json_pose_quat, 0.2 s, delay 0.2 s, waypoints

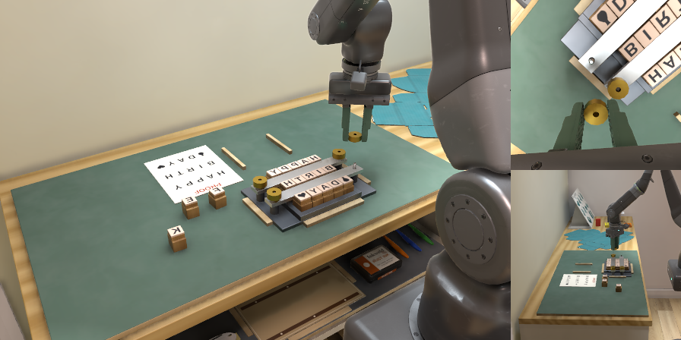R 475 -152 98, 0 0 -100, 63 78 0, 25. Base. Camera -143 423 528, 74 -42 -52, -51 -86 -3
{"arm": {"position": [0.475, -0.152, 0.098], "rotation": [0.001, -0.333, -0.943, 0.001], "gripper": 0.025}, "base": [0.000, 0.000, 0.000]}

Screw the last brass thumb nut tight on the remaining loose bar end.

{"arm": {"position": [0.436, -0.122, 0.086], "rotation": [0.003, -0.184, -0.983, 0.000], "gripper": 0.000}}
